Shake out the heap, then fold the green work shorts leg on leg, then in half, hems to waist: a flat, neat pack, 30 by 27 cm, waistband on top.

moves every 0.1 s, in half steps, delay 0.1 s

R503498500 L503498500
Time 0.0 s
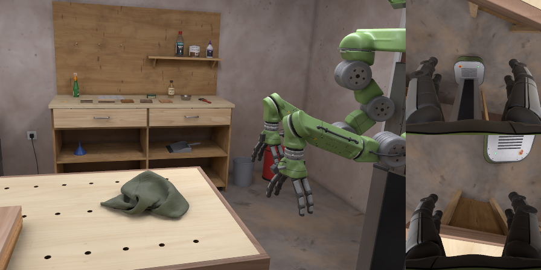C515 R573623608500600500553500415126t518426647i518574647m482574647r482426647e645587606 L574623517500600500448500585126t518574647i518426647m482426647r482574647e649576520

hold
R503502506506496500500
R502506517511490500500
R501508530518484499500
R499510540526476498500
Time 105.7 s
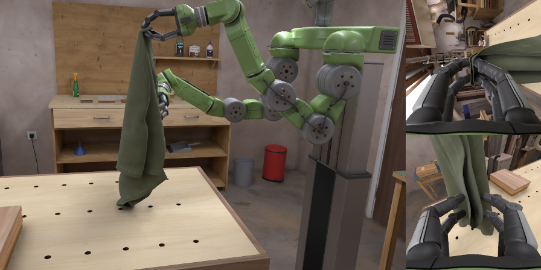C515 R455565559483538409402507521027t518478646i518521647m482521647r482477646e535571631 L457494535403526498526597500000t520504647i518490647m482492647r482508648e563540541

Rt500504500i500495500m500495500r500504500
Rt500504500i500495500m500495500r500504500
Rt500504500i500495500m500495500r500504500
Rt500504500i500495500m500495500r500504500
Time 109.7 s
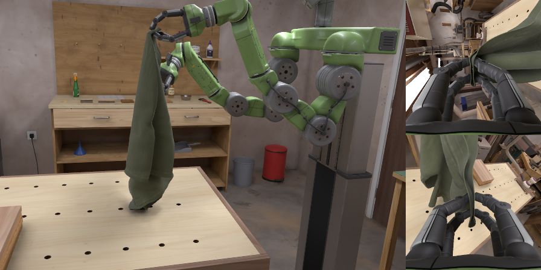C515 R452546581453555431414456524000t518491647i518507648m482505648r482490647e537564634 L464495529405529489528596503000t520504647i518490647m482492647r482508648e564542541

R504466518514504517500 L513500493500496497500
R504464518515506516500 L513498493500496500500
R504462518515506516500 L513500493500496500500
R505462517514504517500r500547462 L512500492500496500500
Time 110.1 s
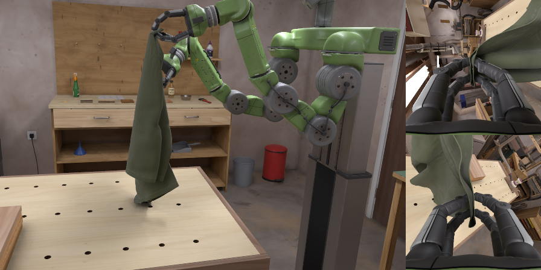C515 R452539585445556438420445522000t518491647i518507648m482506648r482490647e537563633 L466495527405530487529595504000t520504647i518490647m482492647r482508648e565542541

R505462517514504517500 L512498492500496500500
R504462516515504516500 L513498493500496497500
R504462513515504516500 L513498493500496497500
R505460511514504517500 L510498493500496500500
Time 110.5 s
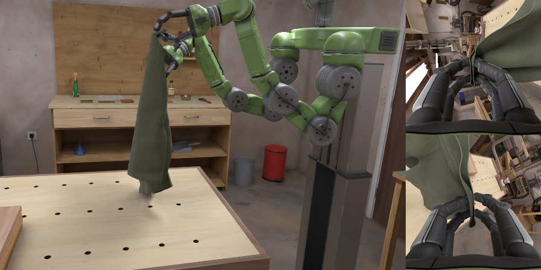C515 R452532588436555446428433518000t518491647i518507648m482506648r482490647e537560632 L468496526406531484531595505000t520504647i518490647m482492647r482508648e565543541

R505458511514506517500 L512500492500496500500
R505458511515506516500 L513500493500496500500
R507458510515504516500 L513500493501496499500
R507458507514504517500 L513498493
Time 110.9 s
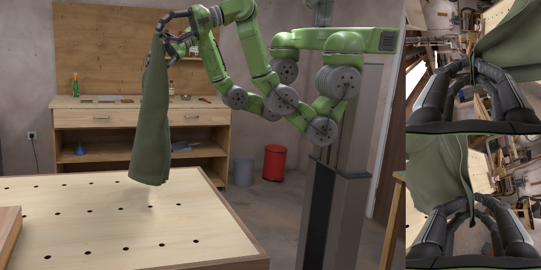C515 R452523591428552454437423512000t518491647i518507648m482506648r482490647e536557630 L469496524407531481531595506000t520504647i518490647m482492647r482508648e565543541

R507458507514504517500 L513498493499496499500
R506456506514504517500 L512500492499496499500
R506456506514504517500 L510500493499496499500
R507454504514506517500 L512500492501496499500
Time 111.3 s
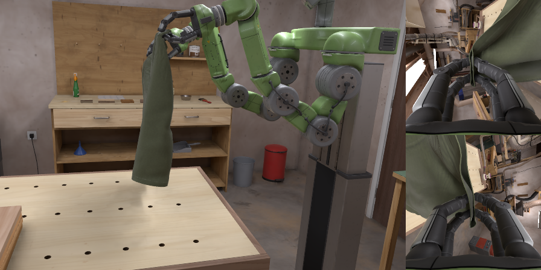C515 R453514593420546461448415506000t518491647i518507648m482506648r482490647e536554627 L471496522408532479532595507000t520504647i518490647m482492647r482508648e565544541

R508454503515506516500 L513500493501496499500
R508454500515504516500 L513498493499496499500
R510456499514504517500 L513498493499496499500
R508458500512504516500 L511498495
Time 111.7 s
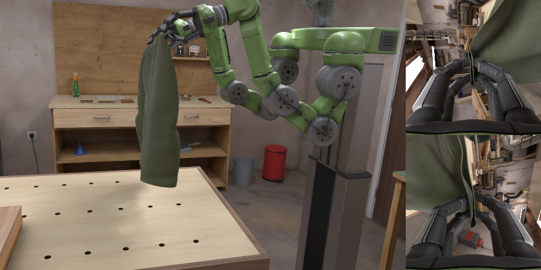C515 R453504593414540469458409497000t518491647i518507648m482506648r482490647e535551623 L473496521409533476533594508000t520504647i518490647m482492647r482508648e565544540

R507464499510504513500 L510500496500496500500
R506472497508502512500r500546463 L507500496
R507478499505502509500 L506498497
R506488500504502504500
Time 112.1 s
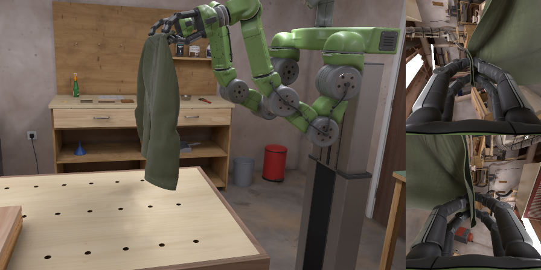C515 R454497593410534473467406492000t518491647i518507648m482506648r482491647e534549620 L474497519409534474533594509000t520504647i518490647m482492647r482508648e565544540

Re486500494 L506498500e449520493
Le451522492
hold
hold
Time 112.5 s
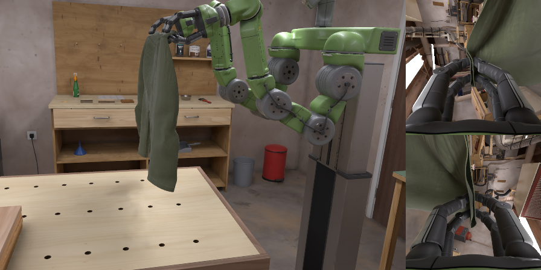C515 R454497593409534475468406491000t518491647i518507648m482506648r482491647e533548618 L475497519409534474532594509000t520504647i518490647m482492647r482508648e559547539

hold
hold
R506496503
R506496503 L504498502
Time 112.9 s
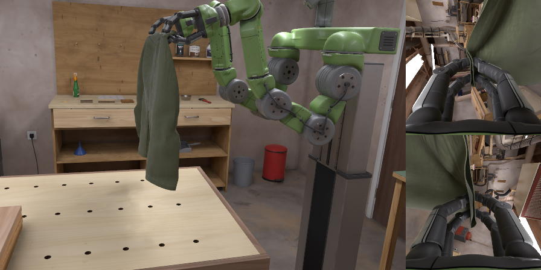C515 R454497593409534475468406491000t518491647i518507648m482506648r482491647e533548618 L475496519409534474533594509000t520504647i518490647m482492647r482508648e559547539

hold
L504498502
hold
hold
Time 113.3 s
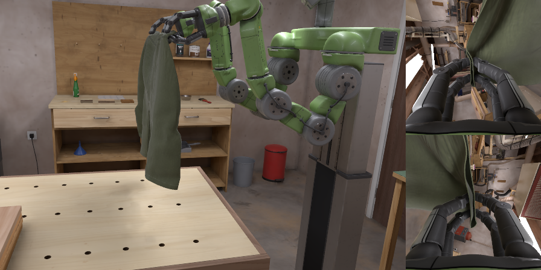C515 R454497593409534475468406491000t518491647i518507648m482506648r482491647e533548619 L475497519409534474533594509000t520504647i518490647m482492647r482508648e559547539

hold
hold
hold
hold
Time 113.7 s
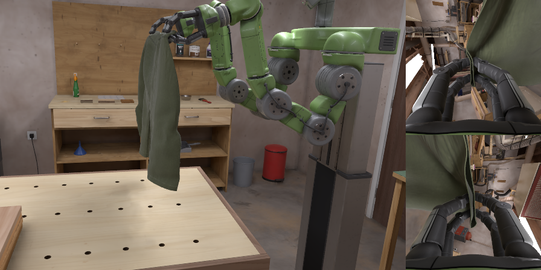C515 R455496593409534475468406491000t518491647i518507648m482506648r482491647e533548619 L475496519409534474533594509000t520504647i518490647m482492647r482508648e559547539

hold
hold
hold
hold
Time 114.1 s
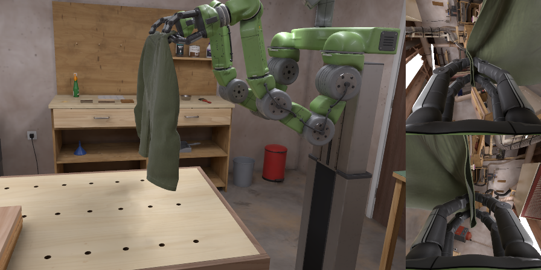C515 R454496593409534475468406491000t518491647i518507648m482506648r482491647e533548619 L475497519409534474533594509000t520504647i518490647m482492647r482508648e559547539

hold
hold
hold
hold
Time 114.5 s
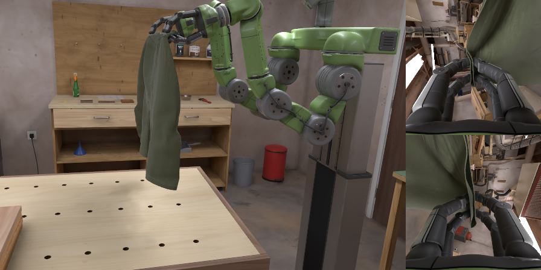C515 R455496593409534475468406491000t518491647i518507648m482506648r482491647e533548619 L475497519409534474533594509000t520504647i518490647m482492647r482508648e559547539

hold
hold
hold
hold
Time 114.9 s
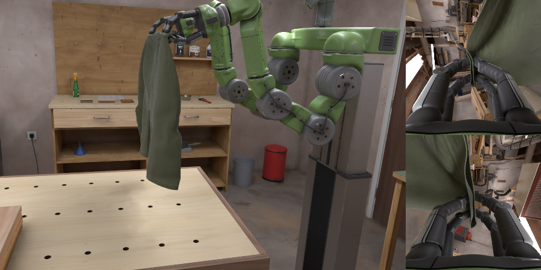C515 R455496593409534475468406491000t518491647i518507648m482506648r482491647e533548619 L475497519409534474533594509000t520504647i518490647m482492647r482508648e559547539

hold
hold
hold
hold
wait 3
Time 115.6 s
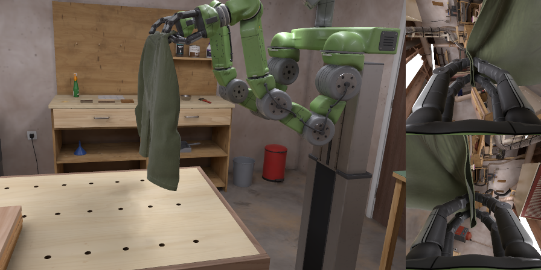C515 R455496593409534475468406491000t518491647i518507648m482506648r482491647e533548619 L475497519409534474533594509000t520504647i518490647m482492647r482508648e559547539

hold
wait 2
R501500501 L501500499501500499500
R498502504500500497500 L500500497502500496500
R497502506502500496500 L500502494500500494500
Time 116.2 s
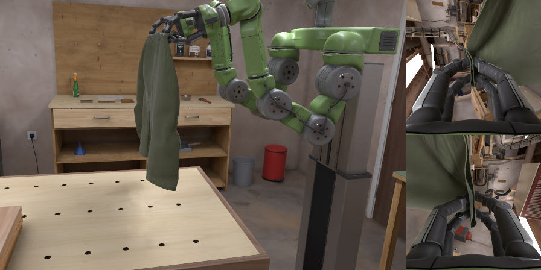C515 R454497593409534475467406491000t518491647i518507648m482506648r482491647e533548619 L475497519410535475533594510000t520504647i518490647m482492647r482508648e559546539

R496504507502500496500 L499504493500500494500
R493506507502500493500 L499506490502500496500
R493504507502500493500 L497506491502500496500
R497502506 L499504493502500496500
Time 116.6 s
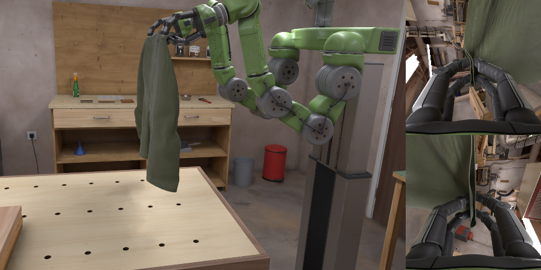C515 R453498594411538475463407490000t518491647i518507648m482506648r482491647e533547620 L474498518411538475537592510000t520504647i518490647m482492647r482508648e559545538

R500502506501500499500 L502502496502498496500
L503500497
R503498503
R503498503500500500500
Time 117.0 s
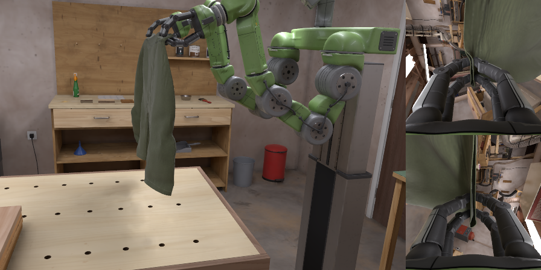C515 R452499594412540475462408489000t518491647i518507648m482506648r482491647e532546620 L473499517412541475539591511000t520504647i518490647m482492647r482508648e559544538

hold
hold
hold
hold
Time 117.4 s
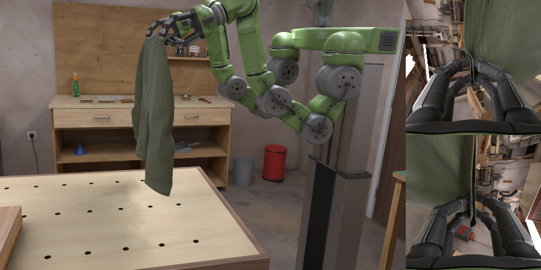C515 R451499594412540475461408489000t518491647i518507648m482506648r482491647e532546620 L473499517412541475539591511000t520504647i518490647m482492647r482508648e559544538

hold
hold
hold
hold
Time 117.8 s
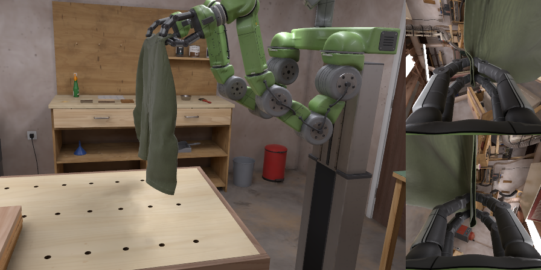C515 R451499594412540475461408489000t518491647i518507648m482506648r482491647e532546620 L473499517412541475539591511000t520504647i518490647m482492647r482508648e559544538

hold
hold
hold
hold
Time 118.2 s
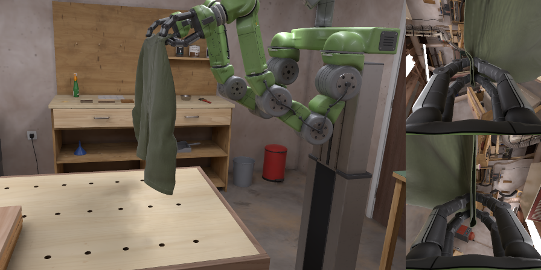C515 R451499594412540475461408489000t518491647i518507648m482506648r482491647e532546620 L473499517412541475539591511000t520504647i518490647m482492647r482508648e559544538

hold
hold
hold
hold
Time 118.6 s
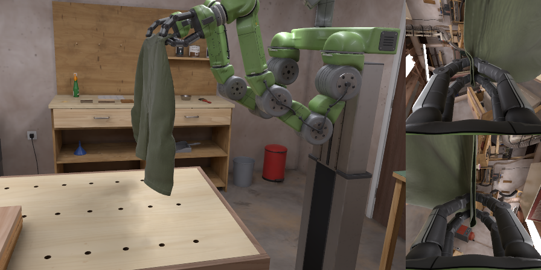C515 R451499594412540475461408489000t518491647i518507648m482506648r482491647e532546620 L473499517412541475539591511000t520504647i518490647m482492647r482508648e559544538

hold
hold
hold
hold
